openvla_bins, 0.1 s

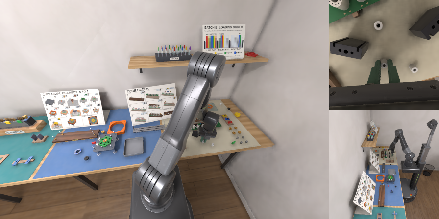R 282 226 801, 0 75 66, 99 8 -10, 14. Base. Head -9 41. Camera 723, 0 -75 -66

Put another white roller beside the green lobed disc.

128 123 125 128 128 128 0 128 128 128 128 128
